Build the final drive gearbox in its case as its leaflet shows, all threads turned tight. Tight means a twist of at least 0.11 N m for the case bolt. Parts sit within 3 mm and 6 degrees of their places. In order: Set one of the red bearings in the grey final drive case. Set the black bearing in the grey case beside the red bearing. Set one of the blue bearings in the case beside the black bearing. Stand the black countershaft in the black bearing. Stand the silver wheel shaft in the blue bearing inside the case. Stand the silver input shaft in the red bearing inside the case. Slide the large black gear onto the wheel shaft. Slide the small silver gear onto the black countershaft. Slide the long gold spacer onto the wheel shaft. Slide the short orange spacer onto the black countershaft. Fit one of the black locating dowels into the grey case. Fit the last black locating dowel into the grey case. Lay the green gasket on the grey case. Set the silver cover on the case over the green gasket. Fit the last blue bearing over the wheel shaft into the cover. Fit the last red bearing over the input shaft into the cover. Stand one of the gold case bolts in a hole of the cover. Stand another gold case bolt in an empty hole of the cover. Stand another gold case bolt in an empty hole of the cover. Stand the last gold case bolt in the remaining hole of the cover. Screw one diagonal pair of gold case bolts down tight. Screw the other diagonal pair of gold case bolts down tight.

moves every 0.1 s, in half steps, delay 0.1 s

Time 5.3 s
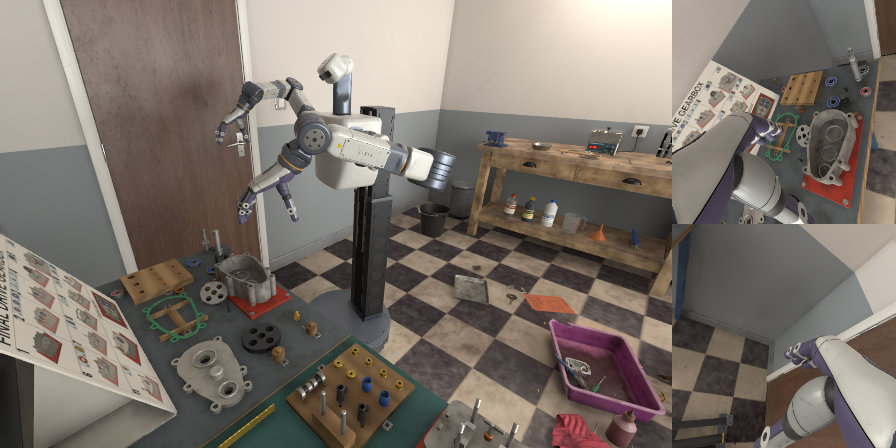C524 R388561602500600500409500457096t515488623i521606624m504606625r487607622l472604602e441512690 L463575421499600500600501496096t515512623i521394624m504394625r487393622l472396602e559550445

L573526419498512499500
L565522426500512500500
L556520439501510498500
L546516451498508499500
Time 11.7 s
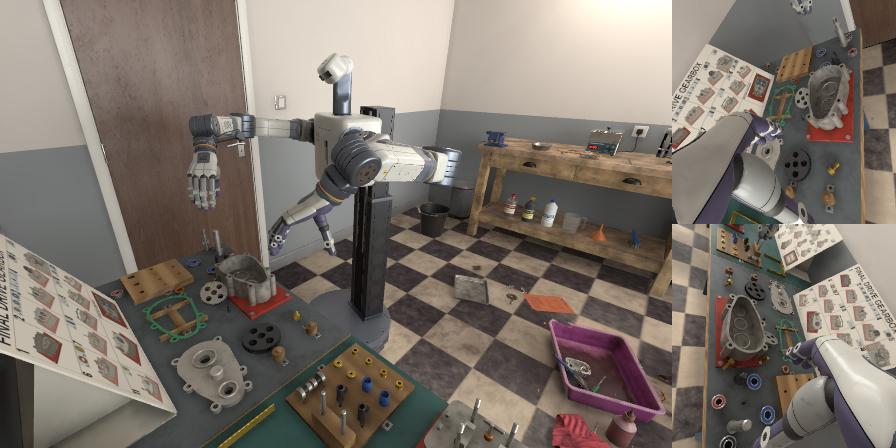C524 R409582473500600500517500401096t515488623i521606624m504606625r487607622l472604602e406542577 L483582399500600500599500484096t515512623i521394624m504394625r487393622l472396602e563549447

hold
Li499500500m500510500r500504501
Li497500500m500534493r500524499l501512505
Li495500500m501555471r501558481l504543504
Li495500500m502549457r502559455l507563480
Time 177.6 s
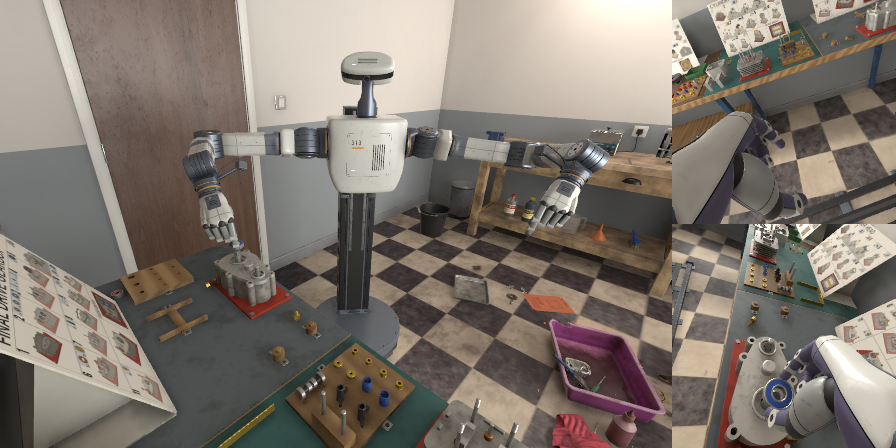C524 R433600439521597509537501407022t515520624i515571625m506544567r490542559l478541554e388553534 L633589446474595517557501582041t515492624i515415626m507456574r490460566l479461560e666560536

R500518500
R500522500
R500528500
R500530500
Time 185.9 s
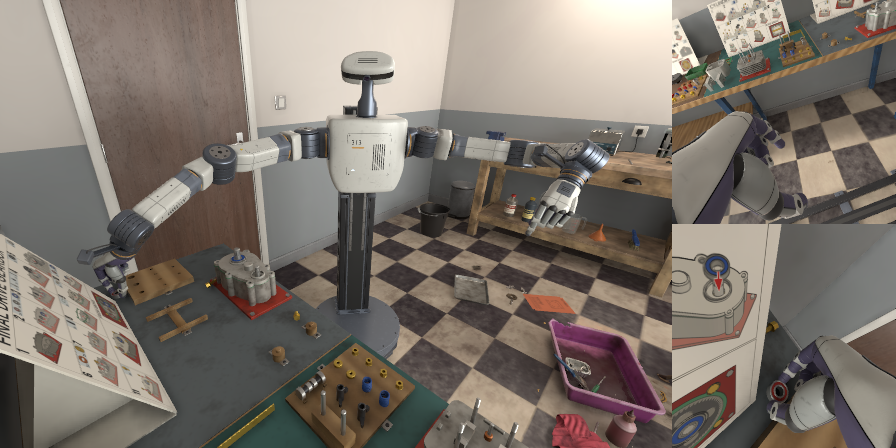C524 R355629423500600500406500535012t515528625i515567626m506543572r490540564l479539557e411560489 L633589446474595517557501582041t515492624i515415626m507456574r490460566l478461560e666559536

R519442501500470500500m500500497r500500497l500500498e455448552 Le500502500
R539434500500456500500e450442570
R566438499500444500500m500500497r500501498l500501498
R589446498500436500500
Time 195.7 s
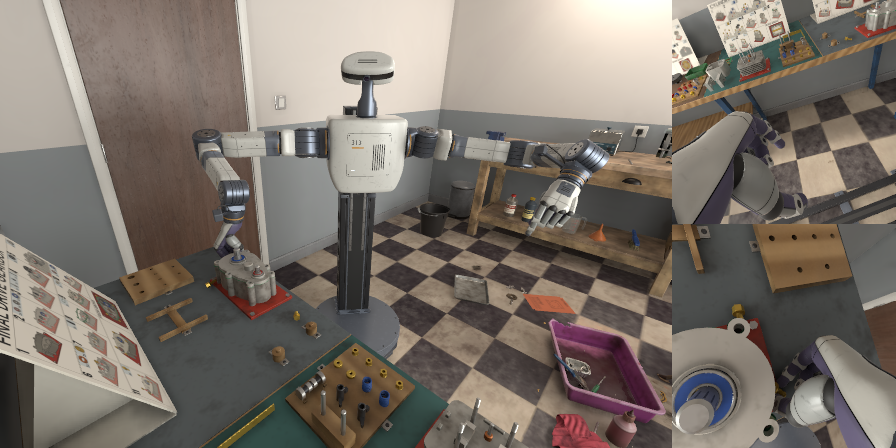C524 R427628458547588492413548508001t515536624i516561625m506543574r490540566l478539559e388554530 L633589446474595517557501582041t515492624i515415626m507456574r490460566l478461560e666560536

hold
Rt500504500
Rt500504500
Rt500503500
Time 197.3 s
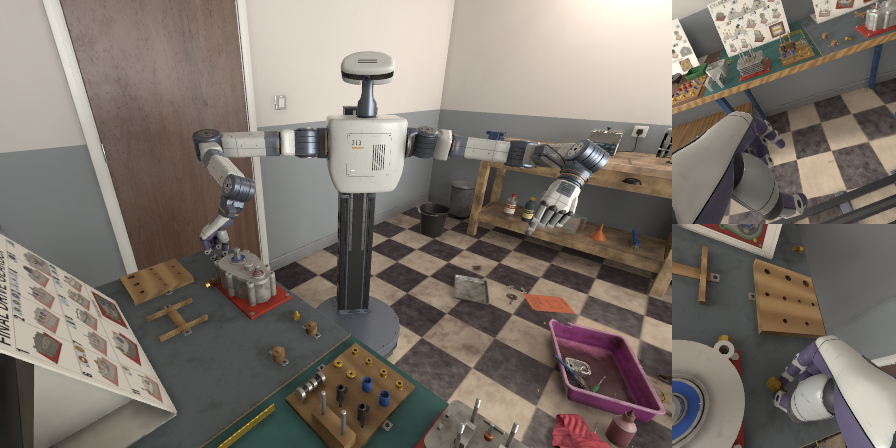C524 R412623458512599500403512480000t515541624i516559625m507544566r490541558l479540553e388554531 L633589446474595517557501582041t515492624i515415626m507456574r490460566l478461560e666560536

R481522504496484519500
R493518500498490511500m500501498r500501499l500501499
hold
hold
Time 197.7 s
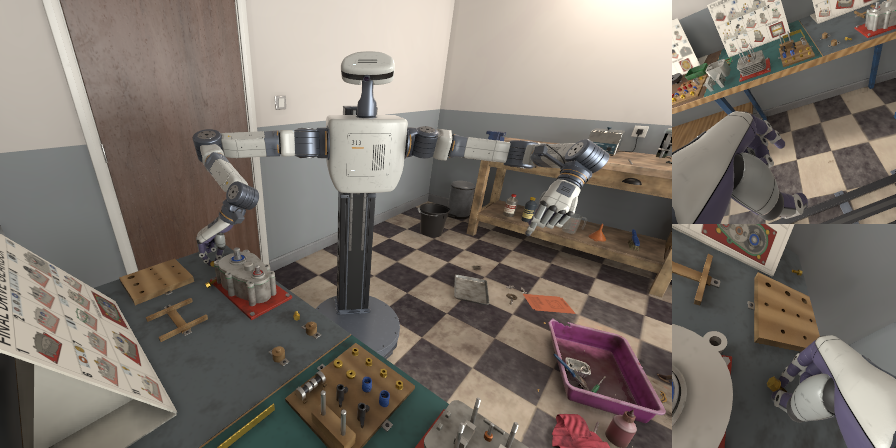C524 R408627458499600499405499470000t515541624i516559625m507545563r490541556l478541551e388555533 L633589446474595517557501582041t515492624i515415626m507456574r490460566l478461560e666560536

Rr499502500
hold
R502504501500502500500
R502506501
R502508501
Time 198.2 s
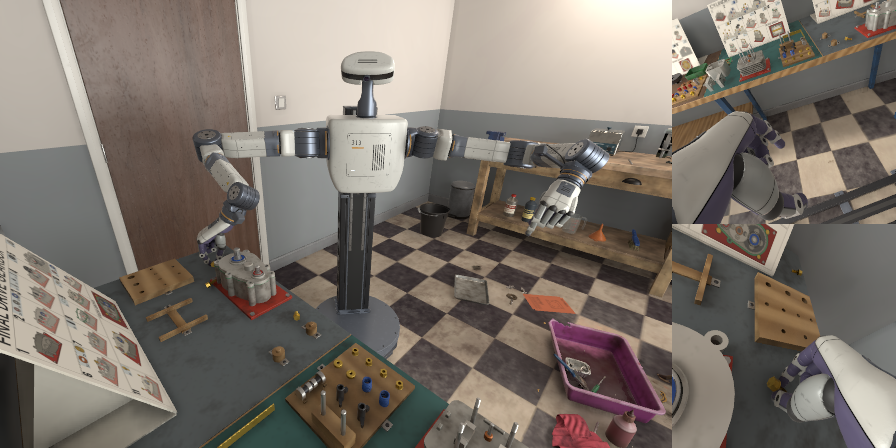C524 R408627458499600499404499471000t515541624i516559625m507545563r490543556l478542551e388555533 L633589446474595517557501582041t515492624i515415626m507456574r490460566l478461560e666560536

R502510501
R500510500
R500508500
R500506500
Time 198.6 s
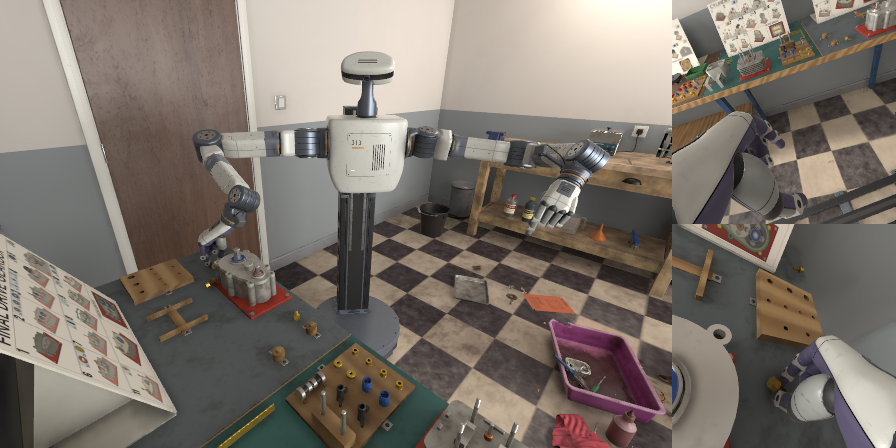C524 R408629459499600499404499471000t515541624i516559625m507545563r490543556l478542551e388555532 L633589446474595517557501582041t515492624i515415626m507456574r490460566l478461560e666560536

R500502500
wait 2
Rt500503499i500497499
Rt500501500i500500501
Rt500498500i500502500
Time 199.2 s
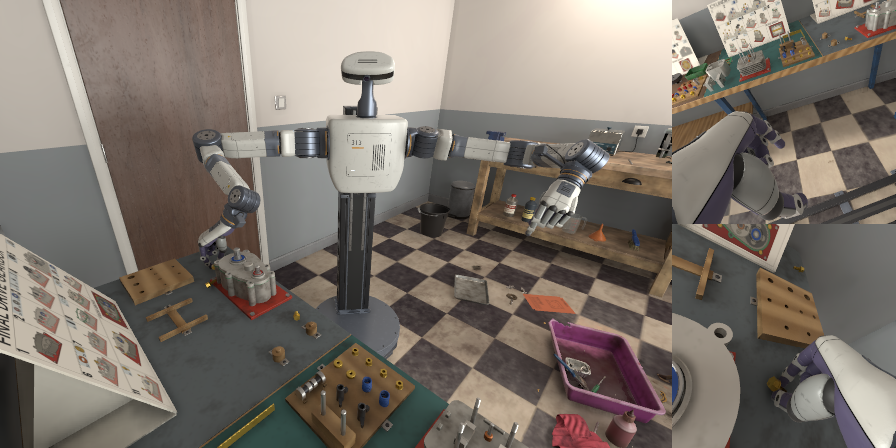C524 R408629459499600499404499471000t515541624i516560625m507545563r490543556l478542551e388555532 L633589446474595517557501582041t515492624i515415626m507456574r490460566l478461560e666560536

Rt500496500i500504500
Rt500489500i499507500m500500502r500499502l500499501
Rt500487500i499508500m500497504r500498506l501497503
Rt500487500i499508500m500499507r500499504l501498505
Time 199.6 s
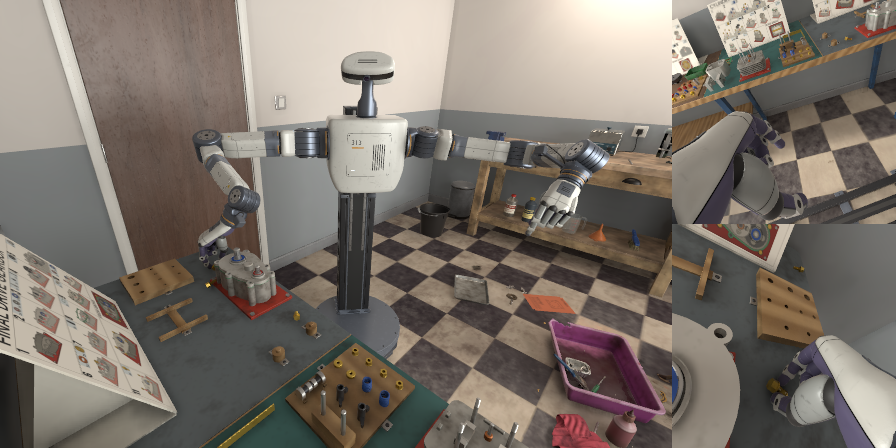C524 R408629459499600499404499471004t515535624i516564625m507545564r490543557l478541552e388555532 L633589446474595517557501582041t515492624i515415626m507456574r490460566l478461560e666560536

Rt500491500i499506500m500500504r500497504
Rt500496500i500498500m499501508r500499505l500500506
Rt500505500m500500505l500500504
R500496500t500511499i501492499m500500501r500501500l501500500
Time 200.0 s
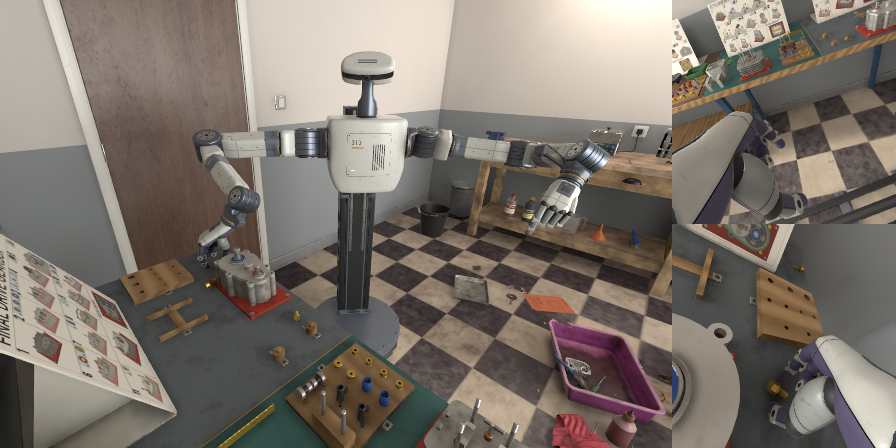C524 R408629459499600499404499471016t515525624i515570625m506543572r490540564l478539558e388555532 L633589446474595517557501582041t515492624i515415626m507456574r490460566l478461560e666560536

R500490500t500512498i501492498m500500497r500500497
R500482500t501508499r500500497l501501497
R500474500i501497499m500500497r500500497l501501497
R500468500t500494502i499504502m500500504r500500503l500500503
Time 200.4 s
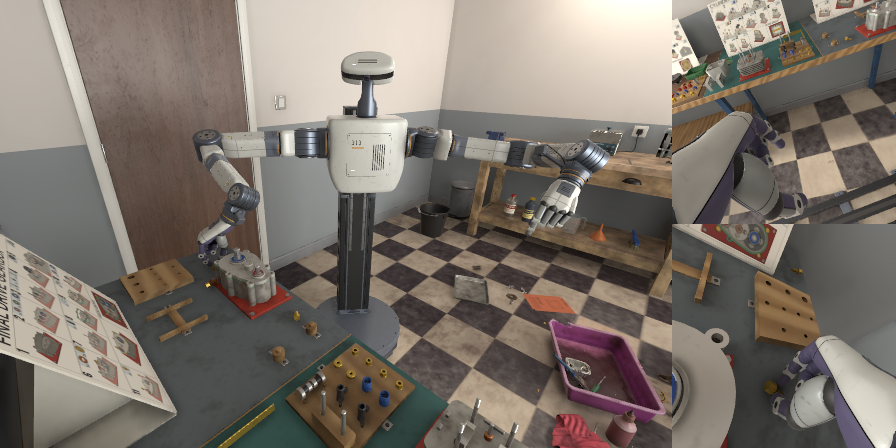C524 R408627459499600499404499471000t515537622i516561623m506543570r490541562l479540556e388555533 L633589446474595517557501582041t515492624i515415626m507456574r490460566l478461560e666560536

R500466500t500498501i500500501m500500503r500500503l500499503
R500472500t499492501i499503501m500499503r500499503
R500484500m500501502r500500502l500500501
Rl500500501
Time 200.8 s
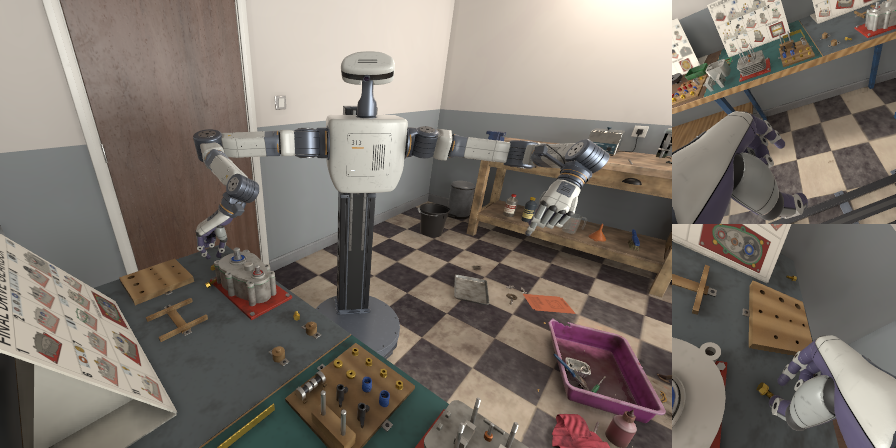C524 R408621459499600499404499471006t515532624i516564625m506543573r490540565l479539559e388555535 L633589446474595517557501582041t515492624i515415626m507456574r490460566l478461560e666560536

hold
hold
R498492489500506500500t500498500i499502500
R495484479501512498500
R496496481503512499500i500501500
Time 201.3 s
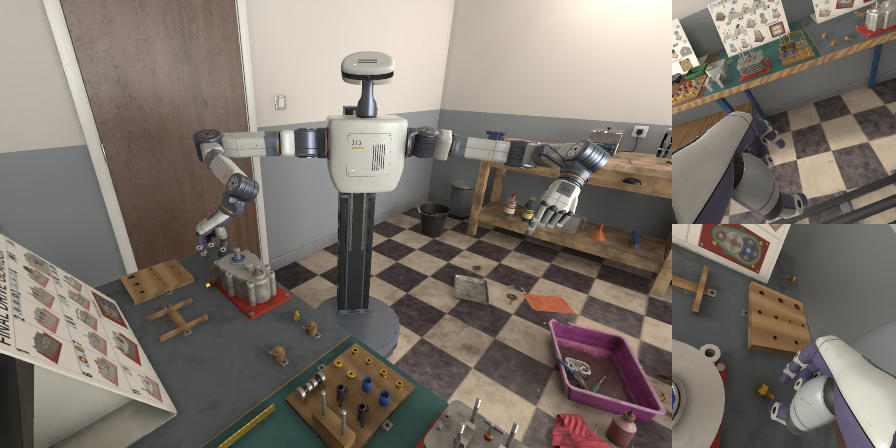C524 R408619457499600499404499474012t515528624i515566625m507544574r490540566l478539560e388554532 L633589447474595517557501582041t515492624i515415626m507456574r490460566l478461560e666560536

R498516489503508499500
R499518497
hold
hold
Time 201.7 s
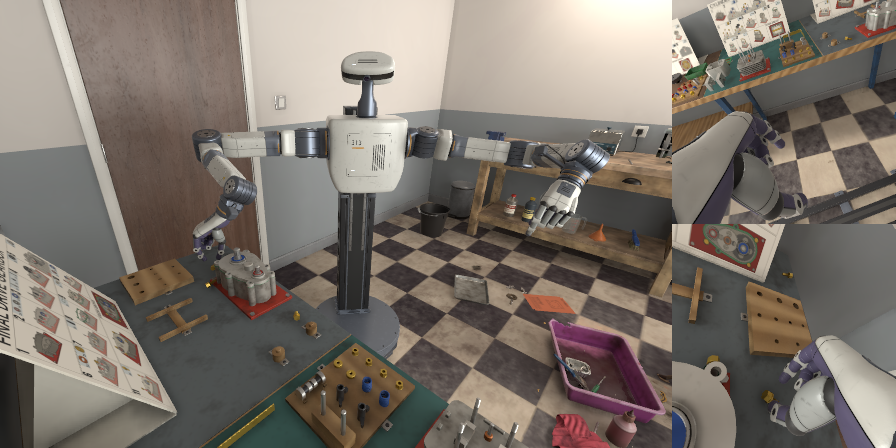C524 R407621455500600501402500479013t515527624i515567625m507544574r490540566l478539560e389554529 L633589446474595517557501582041t515492624i515415626m507456574r490460566l478461560e666560536

hold
hold
hold
R500514500
R500526500
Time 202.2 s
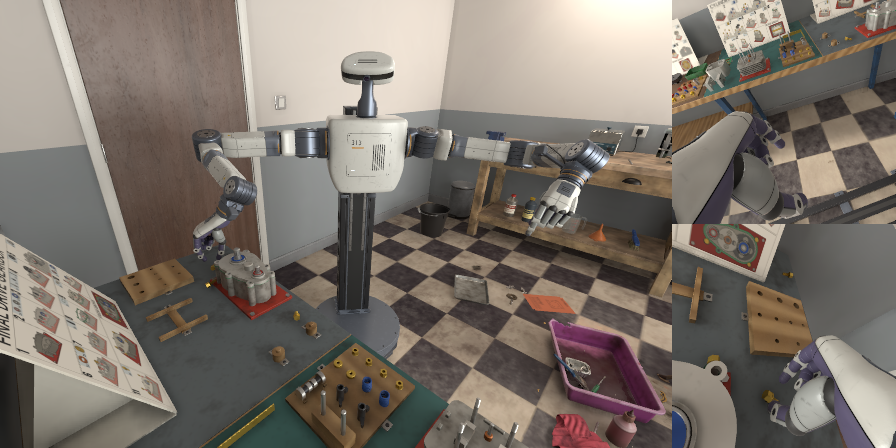C524 R407621455500600500402500478013t515527624i515567625m507544574r490540566l478539560e389554529 L633589446474595517557501582041t515492624i515415626m507456574r490460566l478461560e666560536

R498532499
R498530499
R500524500
R500516500
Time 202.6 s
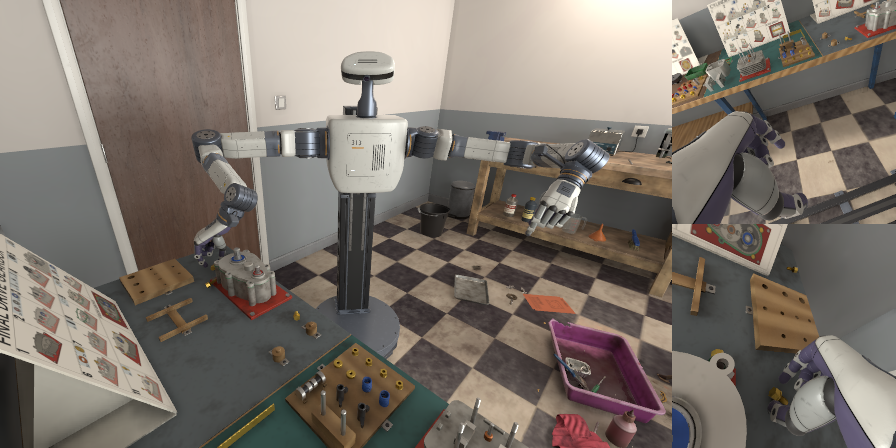C524 R407627455500600500402500478013t515527624i515567625m507544574r490540566l478539560e389554528 L633589446474595517557501582041t515492624i515415626m507456574r490460566l478461560e666560536

hold
hold
hold
hold
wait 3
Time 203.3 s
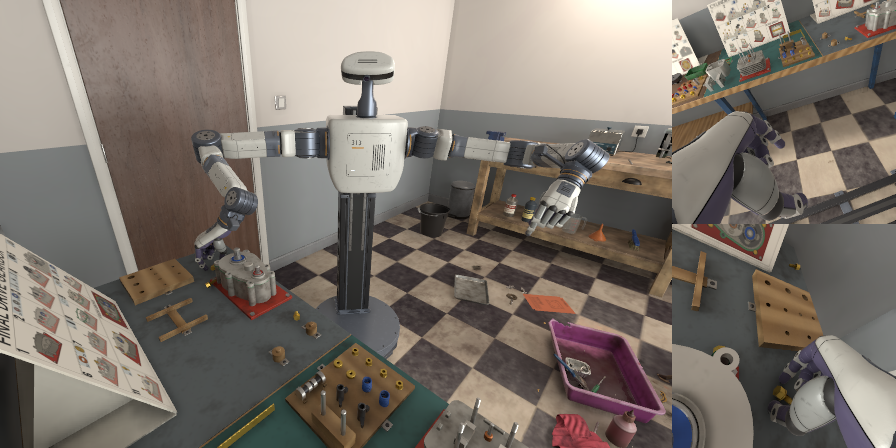C524 R407629455500600500402500478013t515527624i515567625m507544574r490540566l478539560e389554527 L633589446474595517557501582041t515492624i515415626m507456574r490460566l478461560e666560536

Rt500504500i500497500
hold
Ri500497500
Rt500503500i500496500
Rt500503500
Ri500496500
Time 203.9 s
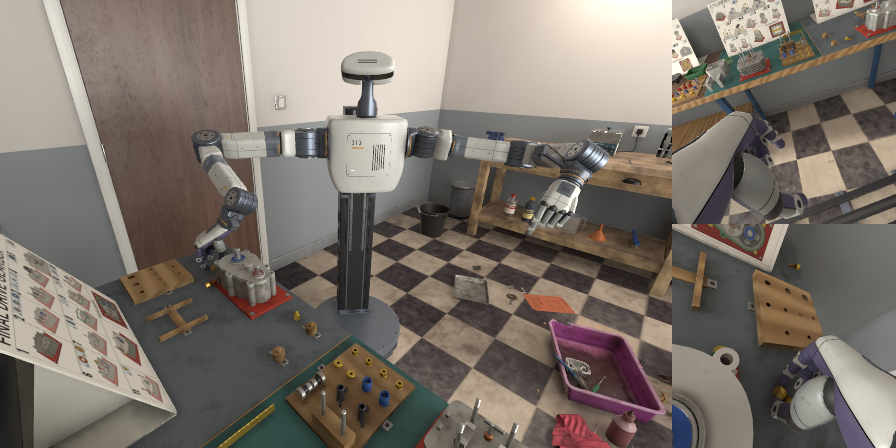C524 R407629455500600500402500478007t515531624i515563625m507544574r490540566l478539560e389554527 L633589446474595517557501582041t515492624i515415626m507456574r490460566l478461560e666560536

Rt500503500i500496500
Rt500503500i500496500
Rt501500500i500499500
Rt501504499i501495498m500500498r500500499l501500499
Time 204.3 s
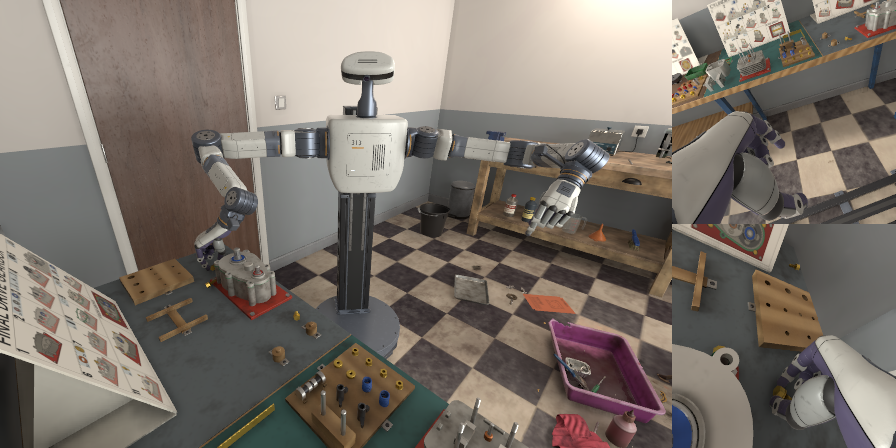C524 R407629455500600500402500478003t515534624i516560626m507544574r490540566l478539560e389554527 L633589446474595517557501582041t515492624i515415626m507456574r490460566l478461560e666560536

Rt501507498i502492497m500500497r500500497l501500497
Ri501493497m500500497
R502492501496498499500t501509498i501493498m500500497r500500497l501500497
R502478501491496499500m500500497r500500497l501501497
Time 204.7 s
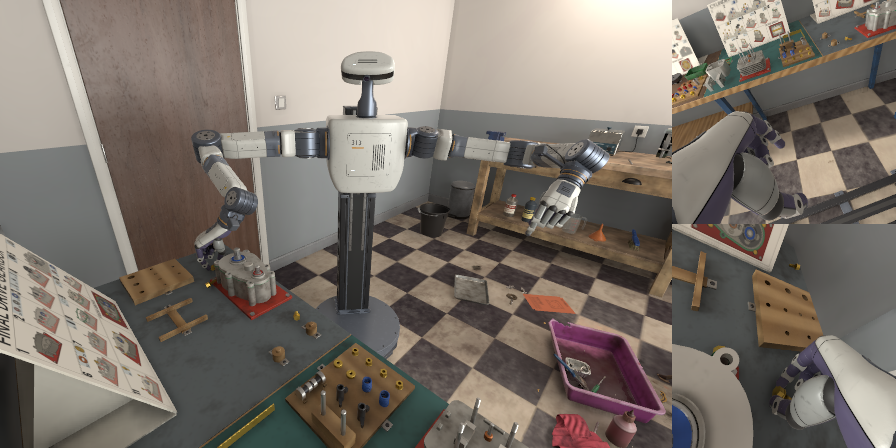C524 R407629455500600500402500478002t515534624i516558625m507544572r490540564l479539557e389554527 L633589446474595517557501582041t515492624i515415626m507456574r490460566l478461560e666560536

R501464503482490495500m500500497
R501458506468484490500t500507498i501492498m500500497r500500497l500500498
R507456507456478487500m500500497r500500497l500500498e493524616
R514452507448474484500e499538635
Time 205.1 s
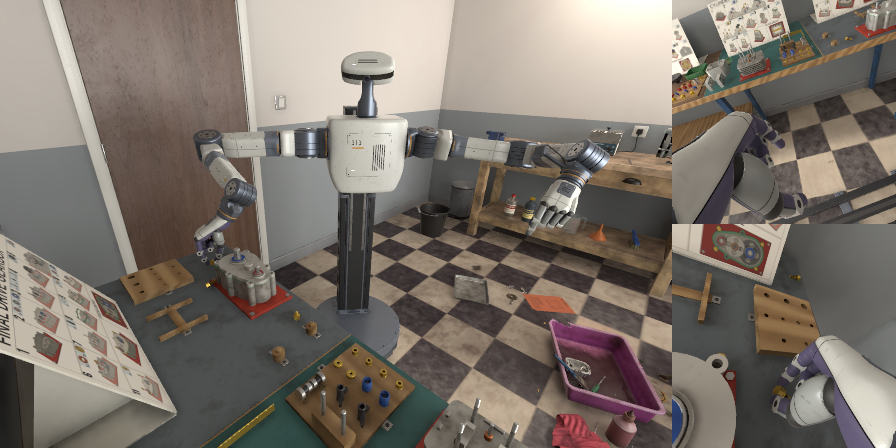C524 R408623455504599487404501472002t515535624i516559625m507544568r490540561l479540554e387555537 L633590446474595517557501582041t515492624i515415626m507456574r490460566l478461560e666560536

R523450506444470479500m500500497r500501497l500501498e513542637
R531454504445470474500e522538631
R537462503445470470500
R543470501447470468500m500501498r499501499l500501499
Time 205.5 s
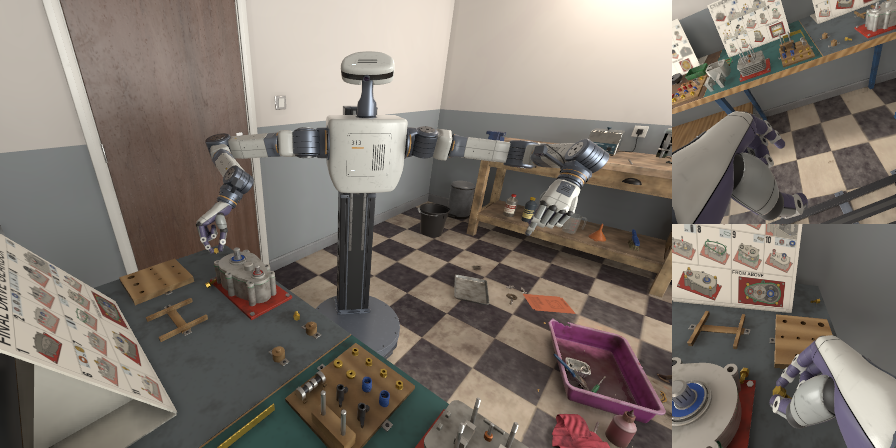C524 R413612455524586455412500453002t515535624i516559626m507544565r490541557l479540552e389563564 L633589447474595517557501582041t515492624i515415626m507456574r490460566l478461560e666560536

R546478500449470465500
R547482498451470462500
R546486497454472461500t501507498r500502499l500501500
R546492497460474463500
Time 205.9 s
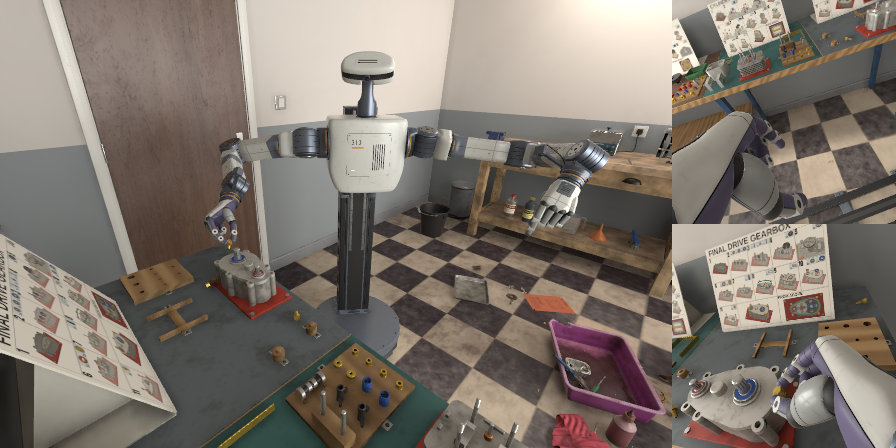C524 R424606454554556437424500435002t515535624i516559626m507546563r490542556l478541551e395570580 L633589446474595517557501582041t515492624i515415626m507456574r490460566l478461560e666560536

R537502496468476469500
R527514496476482474500
R514516497487490484500
R506510499494496491500
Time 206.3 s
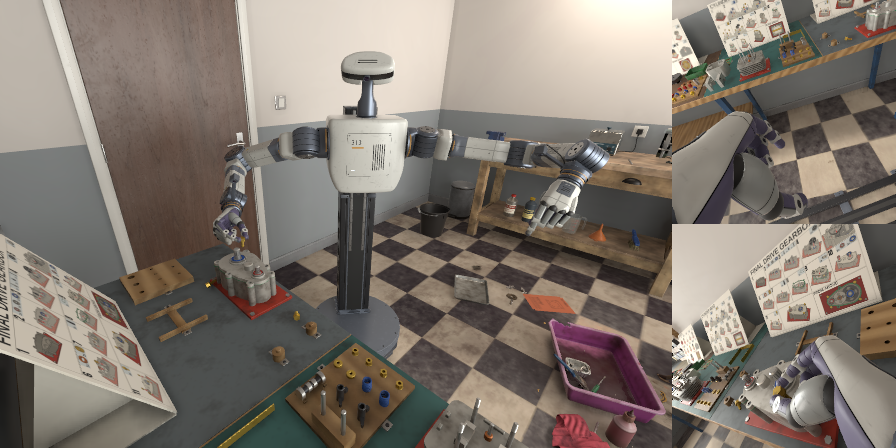C524 R432604454574526438436500423002t515535624i516559626m507546563r490543556l478542551e398580582 L633589446474595517557501582041t515492624i515415626m507456574r490460566l478461560e666560536

hold
hold
hold
R499502502503500499500
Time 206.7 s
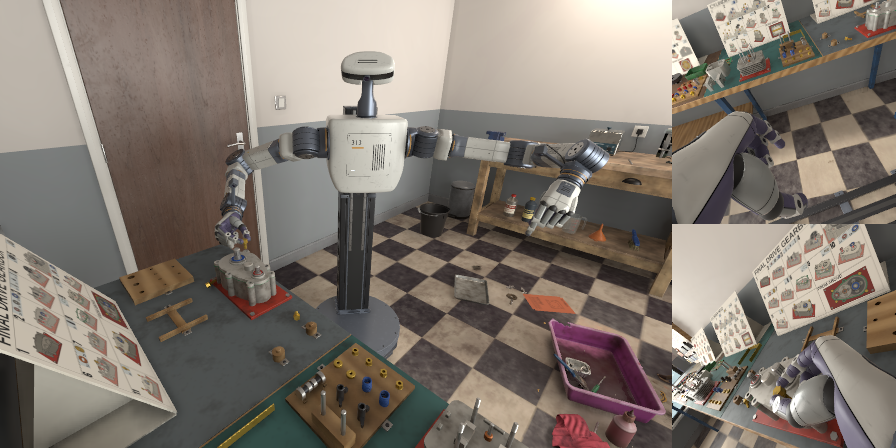C524 R433605454576521439437500422002t515535624i516559626m507546563r490543556l478542551e399582582 L633589446474595517557501582041t515492624i515415626m507456574r490460566l478461560e666560536

R498506503504500498500
R499510502
R499512502
R500512500
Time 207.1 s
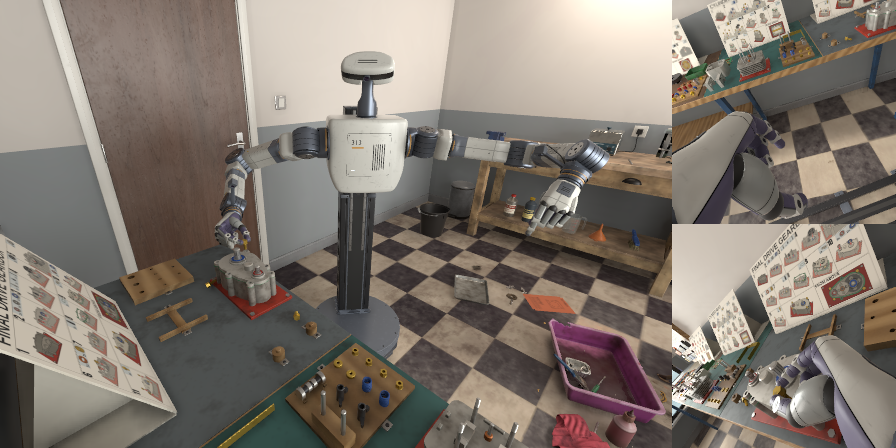C524 R433607454576521439437502422002t515535624i516559626m507546563r490543556l478542551e399581582 L633589446474595517557501582041t515492624i515415626m507456574r490460566l478461560e666560536

R500510500
R500506500
hold
hold
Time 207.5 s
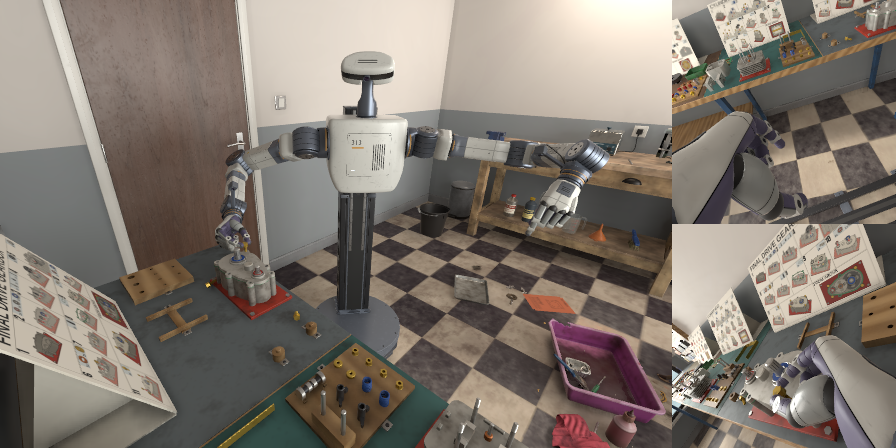C524 R433609454576521439437502422002t515535624i516559626m507546563r490543556l478542551e399582582 L633589446474595517557501582041t515492624i515415626m507456574r490460566l478461560e666560536

R500506500
R500512500
R500516500
R500514500
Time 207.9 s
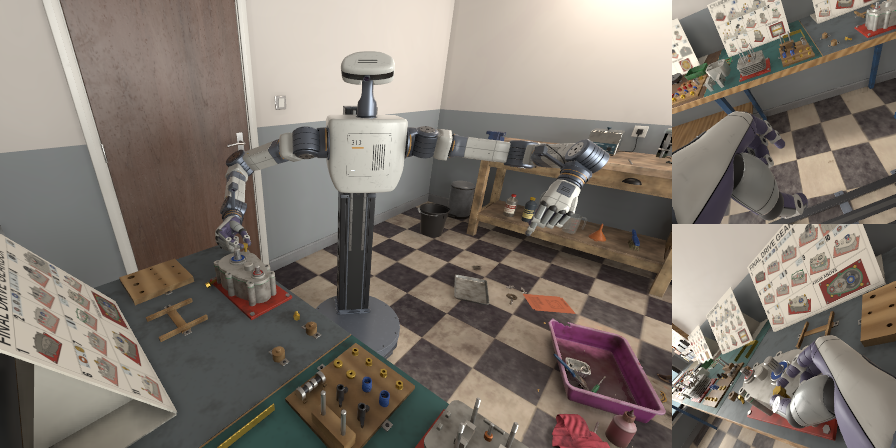C524 R433610454576521439437502422002t515535624i516559626m507546563r490543556l478542551e399583582 L633589446474595517557501582041t515492624i515415626m507456574r490460566l478461560e666560536

R500512500
hold
hold
hold
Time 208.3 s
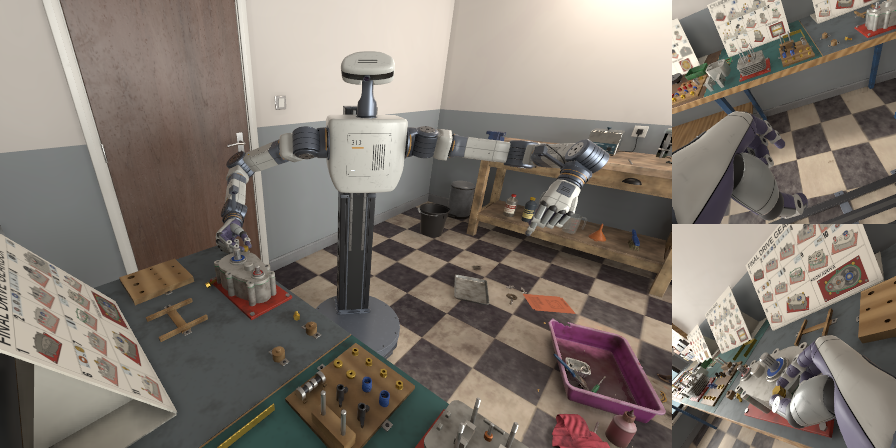C524 R433612454576521439437502422002t515535624i516559626m507545563r490543556l478542551e400584581 L633589446474595517557501582041t515492624i515415626m507456574r490460566l478461560e666560536

Rt501506498i501494498
Rt500502499i500498499
Rt500499500i500501500
Rt500497500i500503500
Rt500495500i499505500
Rt500493500i499508500m500498503r500498504l501498503
Rt500495500i499505500m500499504r500499503l500499503
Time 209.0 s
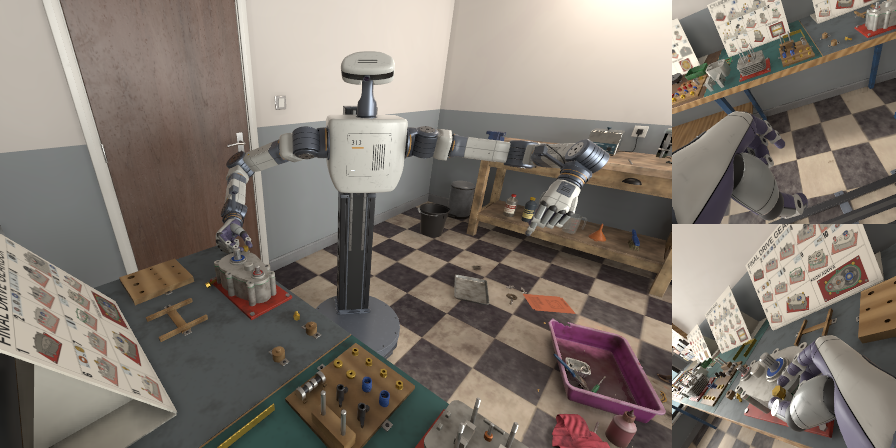C524 R433612454576521439437502422008t515531624i515563625m507545563r490543556l478542551e400584581 L633589446474595517557501582041t515492624i515415626m507456574r490460566l478461560e666560536

Rm500500506r500498507l500499504
Rm500500504r500499504l500499502
Rm500498505r500500504l501498504
R500496500m499498504r500500502
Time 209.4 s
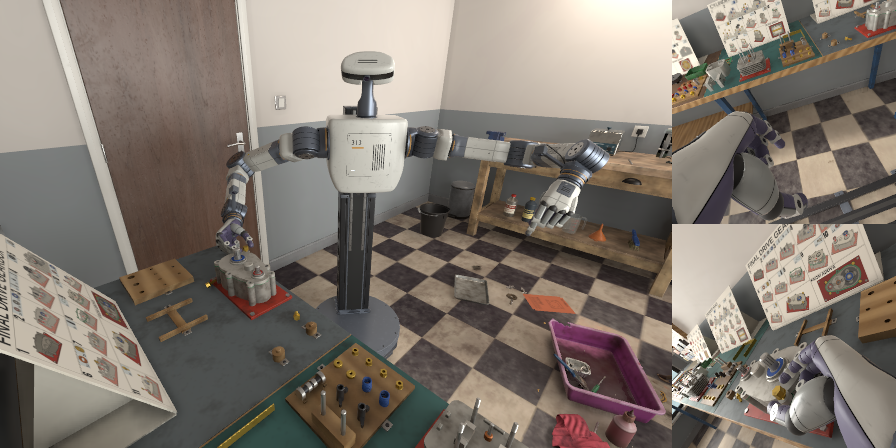C524 R433612454576521439437502422014t515527624i515567626m507544569r490541562l478540555e400584581 L633589446474595517557501582041t515492624i515415626m507456574r490460566l478461560e666560536

R500482500r500500502l501499504
R501466498m500500502r500500502l500500502
R506448495507506507500m500501502r500500502
R515438486515512517500r500499501
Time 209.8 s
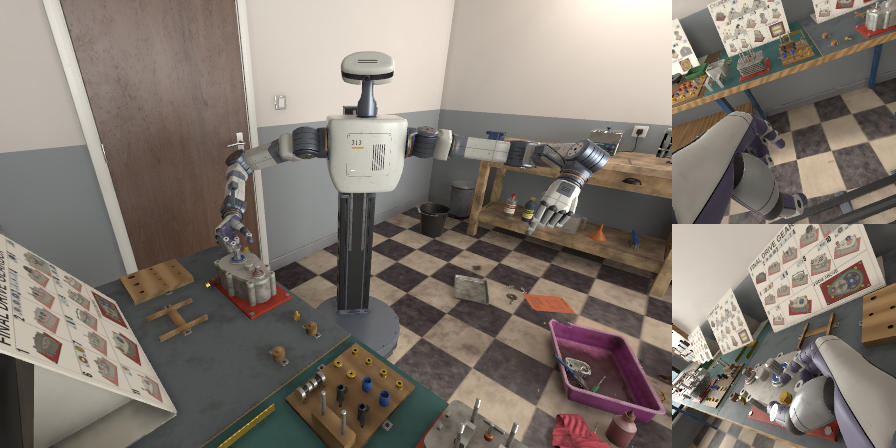C524 R433606454575524438436502423013t515527624i515567626m506542573r490541565l478539559e398581582 L633589446474595517557501582041t515492624i515415626m507456574r490460566l478461560e666560536

R535442463525516527500
R551456443530520530500e456482395
R553474437530520528500e447454362
R548490441527520524500e451424348
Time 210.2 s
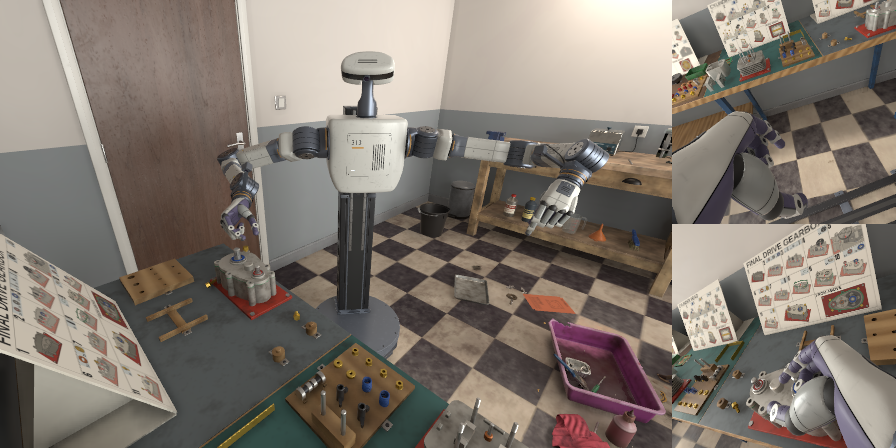C524 R441597446562546436428502431013t515527624i515567626m506543574r490540566l478539559e394578571 L633589447474595517557501582041t515492624i515415626m507456574r490460566l478461560e666560536

R542498446526518523500e465388338
R541502448524518521500
R543508447525516520500e515364329
R546508444528516519500e544388334
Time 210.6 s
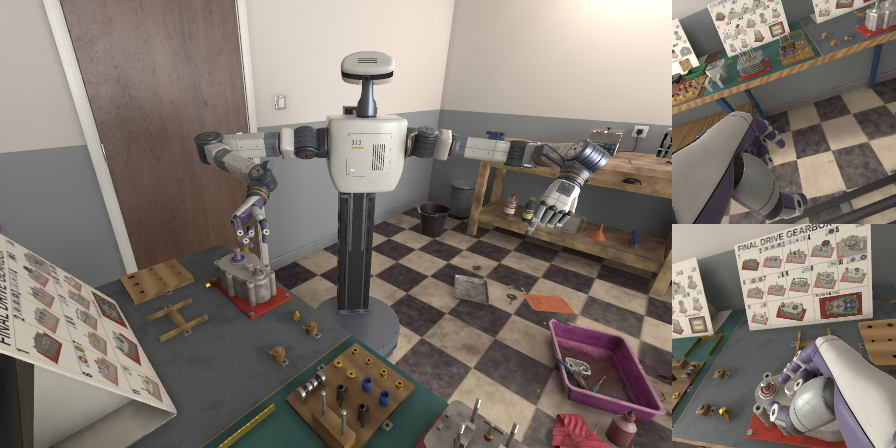C524 R449598435545566439419502441013t515527624i515567626m506543574r490540566l478539559e387557538 L633589447474595517557501582041t515492624i515415626m507456574r490460566l478461560e666559536

R554512432534520521500e570412327
R564514420539522524500e600440319
R573520414544524525500e618462328
R573526414546524522500e634478350
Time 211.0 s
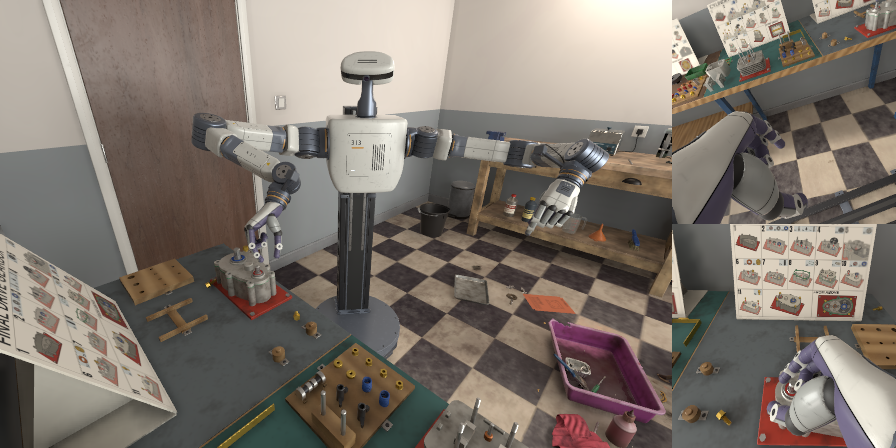C524 R461602419522587456410501457013t515527624i515567626m506543574r490540566l478539559e408537494 L633589446474595517557501582041t515492624i515415626m507456574r490460566l478461560e666560536

R568534418545524519500
R562542424546524517500
R550552437541522514500
R537556453536520510500
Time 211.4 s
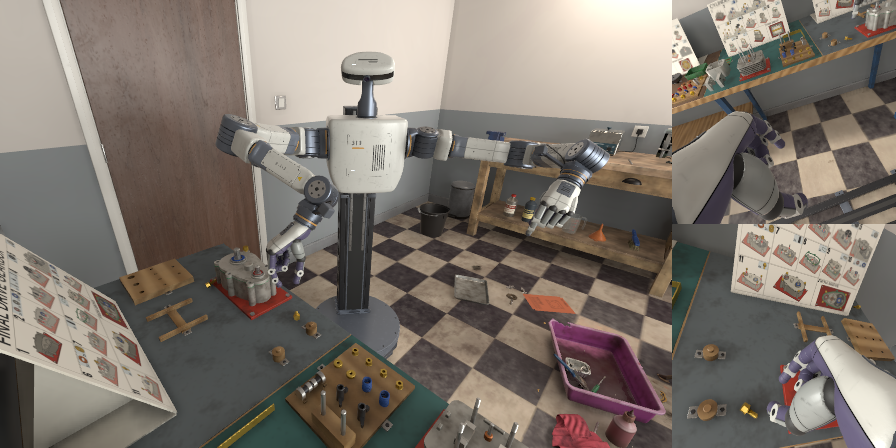C524 R473610406506598481404501471013t515527624i515567626m506543574r490540566l478539559e430536475 L633589446474595517557501582041t515492624i515415626m507456574r490460566l478461560e666560536

R519554472526516508500
R507548486518510505500
R499530494511506502500
hold
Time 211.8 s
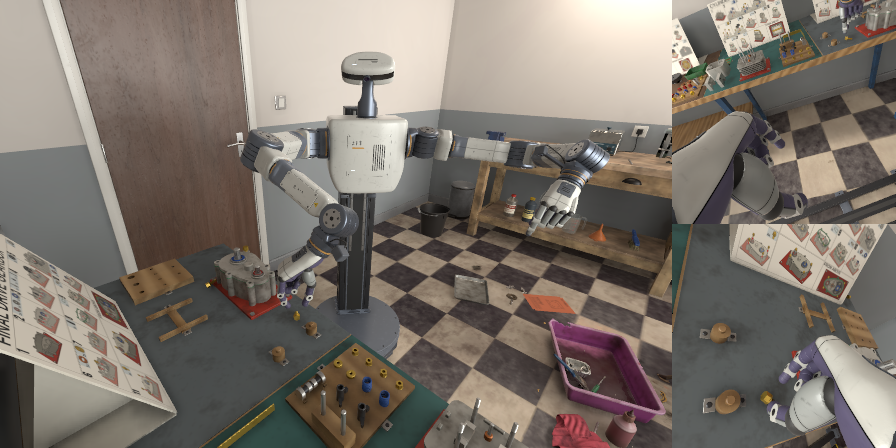C524 R477621401500600500402500481013t515527624i515567626m506543574r490540566l478539559e449545466 L633589446474595517557501582041t515492624i515415626m507456574r490460566l478461560e666560536

R500500500
hold
R498500499
R498510499
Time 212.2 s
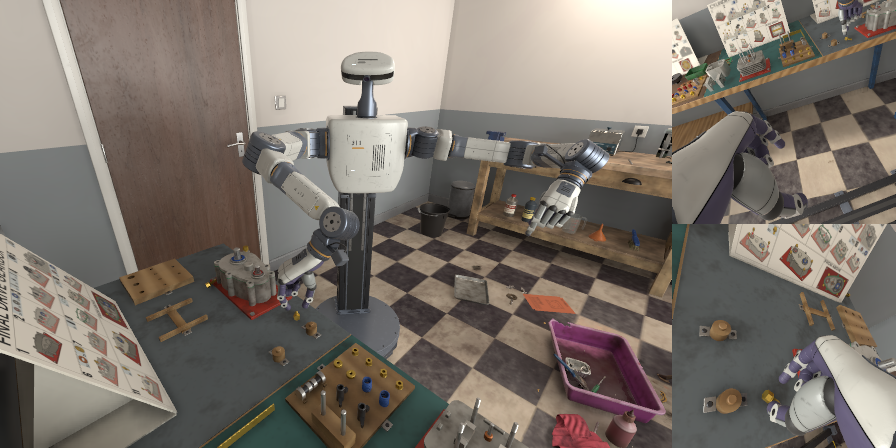C524 R477621401500600500402500481013t515527624i515567626m506543574r490540566l478539559e451546466 L633589446474595517557501582041t515492624i515415626m507456574r490460566l478461560e666560536

R498524499500498500500e503506499
R500530500e507508497
R501528498
R502524501
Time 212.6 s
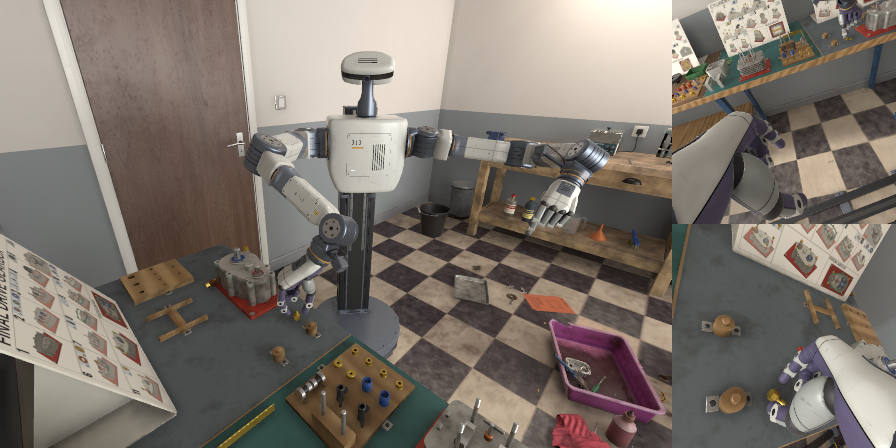C524 R477626401500600500402500480013t515527624i515567626m506543574r490540566l478539559e451548465 L633589446474595517557501582041t515492624i515415626m507456574r490460566l478461560e666559536

R502520501500498500500
hold
R500504500
hold
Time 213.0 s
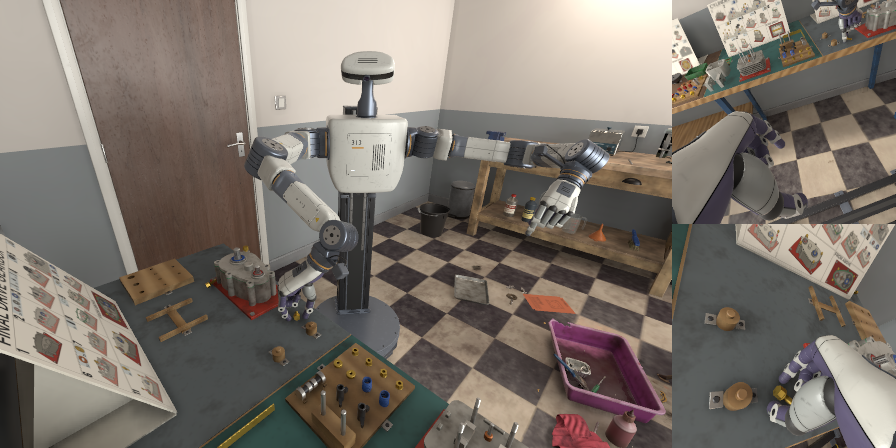C524 R477629401500600500402500480013t515527624i515567626m506543574r490540566l478539559e452550465 L633589446474595517557501582041t515492624i515415626m507456574r490460566l478461560e666559536

hold
Rt500504500i501494500
hold
Rt500504500i501494500
Rt500503500i500494500
Rt500503500i500495500
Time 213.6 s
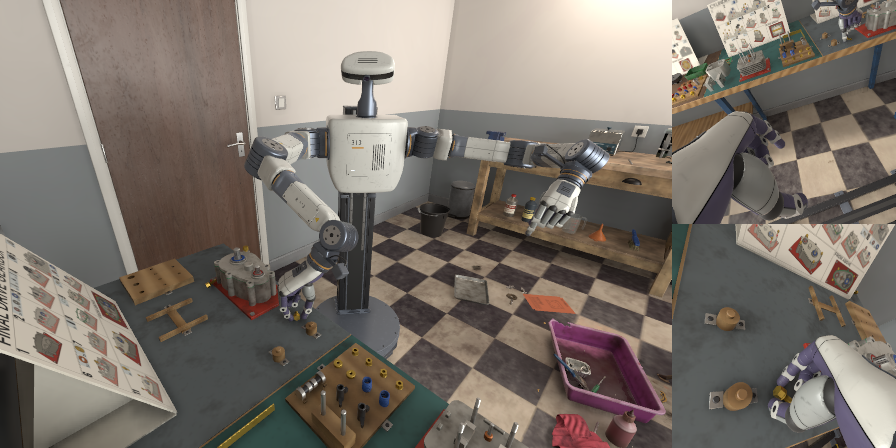C524 R477629401500600500402500480006t515531624i516561626m506543574r490540566l478539559e452550465 L633589446474595517557501582041t515492624i515415626m507456574r490460566l478461560e666559536

Rt500503500i501494500
Rt500499500i500498499
Rt500504499i501494498
Rt500509497i501491496m500500497r500500497l501500497
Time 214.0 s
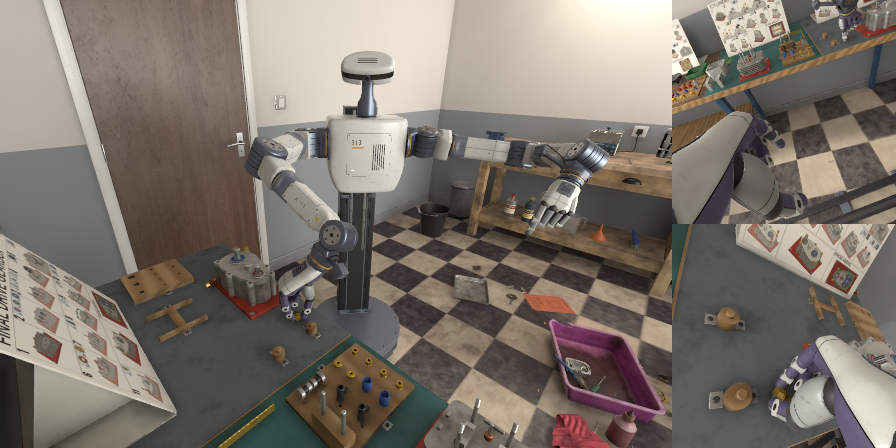C524 R477629401500600500402500480004t515531624i516557626m506543574r490540566l478539559e452550465 L633589446474595517557501582041t515492624i515415626m507456574r490460566l478461560e666559536

Rt501510497i501492497
R500496500497498501500m500500497r500500497
R500480500496494499500m500500497r500500497l501501497
R499460502489488498500t501508498m500500497
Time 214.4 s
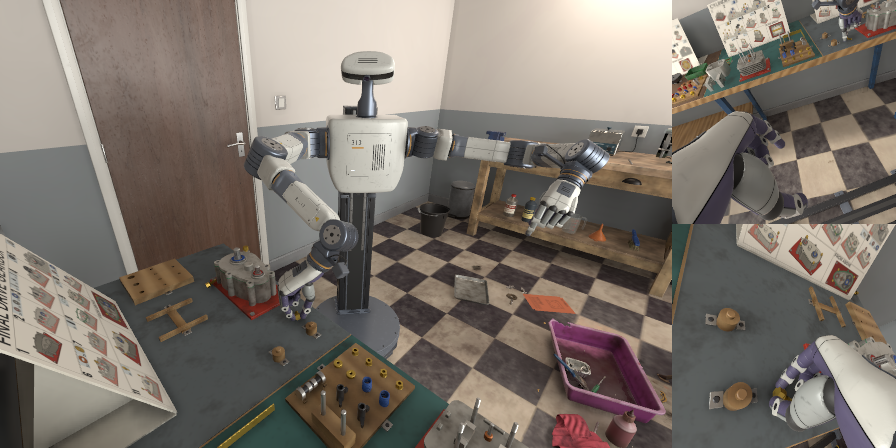C524 R477629401500600499402500479002t515533624i516557625m506543571r490540563l479539556e452550465 L633589446474595517557501582041t515492624i515415626m507456574r490460566l478461560e666559536

R495440504480476494500m500500497r500500497
R489430509472464491500m500500497r500501497l500500498
R477422516469454486500e392444559
R465420522466450482500m500500497r500501497l500500498
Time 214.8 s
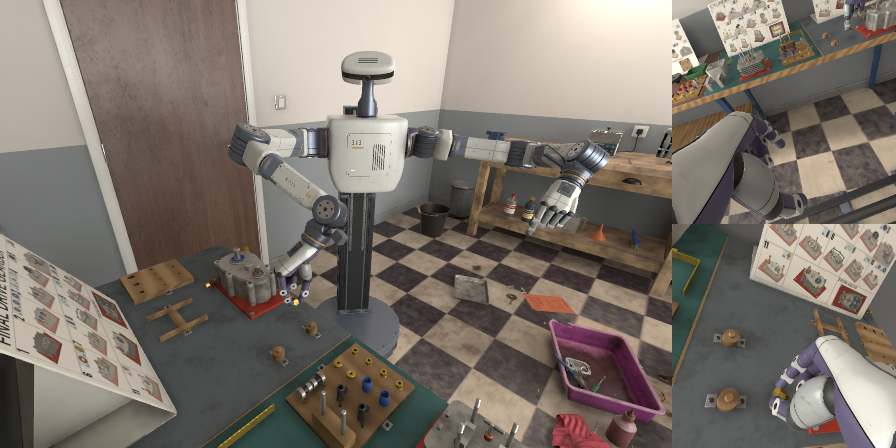C524 R476616402507599485409500459002t515533624i516557625m506544567r490540559l479540553e440542470 L633590446474595517557501582041t515492624i515415626m507456574r490460566l478461560e666559536

R454424532467448477500
R441436540468448476500m500500497r500501498l500501499
R428452545470448472500
R422470546474448470500
